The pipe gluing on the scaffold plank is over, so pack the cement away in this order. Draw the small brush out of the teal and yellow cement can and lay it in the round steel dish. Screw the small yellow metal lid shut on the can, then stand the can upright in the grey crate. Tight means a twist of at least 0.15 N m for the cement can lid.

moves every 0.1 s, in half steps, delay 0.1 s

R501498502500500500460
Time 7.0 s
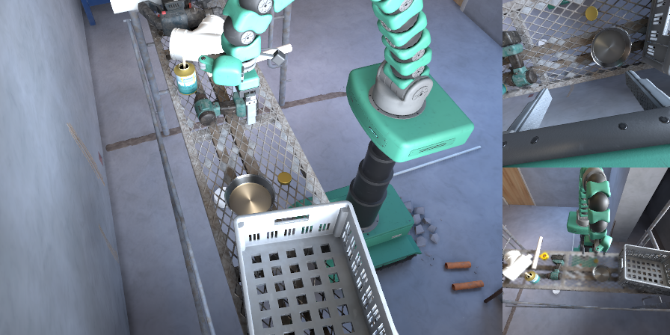C554 R495685433500600499530499405110e548612459

R497502513501502502460
R492506530501506504460
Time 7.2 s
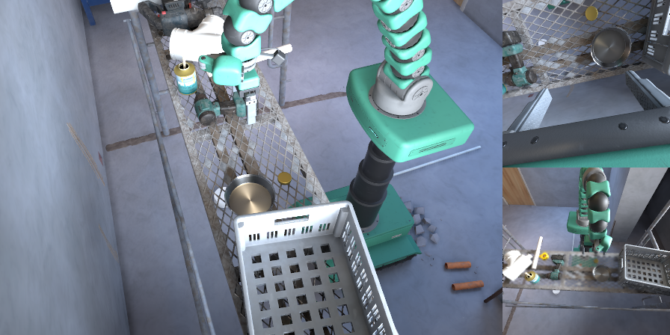C554 R494686434499600500530500405106e548612459

R484512555501512510460
R476518577500516516460
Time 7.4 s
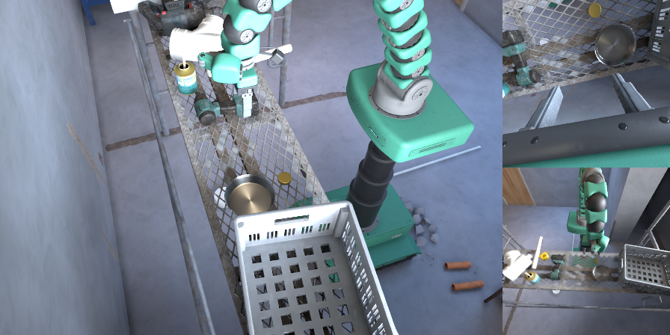C554 R492688439496600500526501403066e549611462

R470520592500518518462
R468520599500520518500
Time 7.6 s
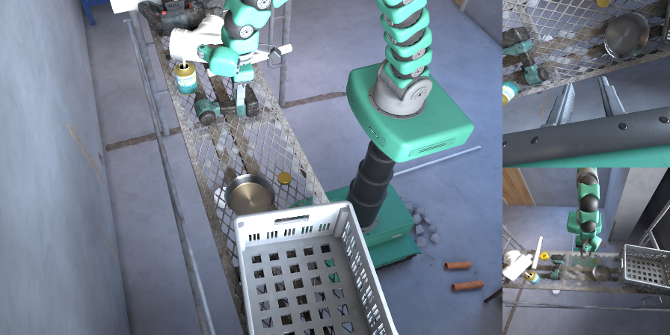C554 R489690449490599500519502402028e550610468

R470524601500522518500
R468524599498522520500
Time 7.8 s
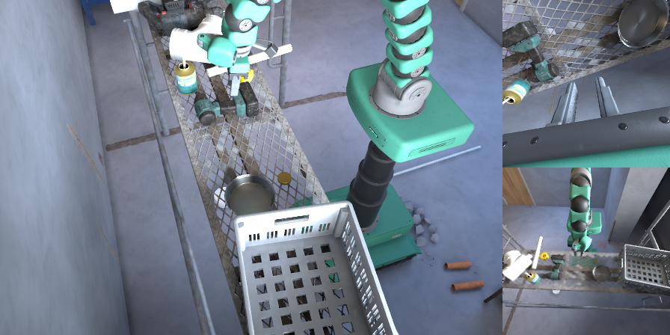C554 R485693459484599501511503401028e551610474

R468522602499520521500
R466520603498520523500
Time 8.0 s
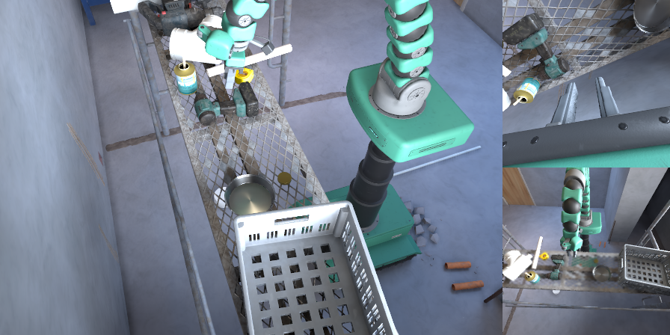C554 R482696470477597501503502400028e552611481

R470524601497522521500
R467522601495522519500
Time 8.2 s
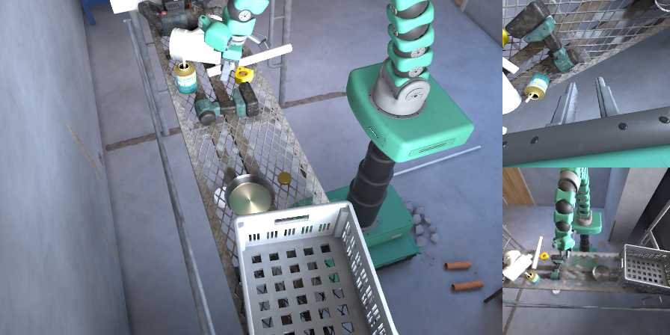C554 R478699481470595502495500400028e552612487

R468524599497520518500
R468524602497520521500
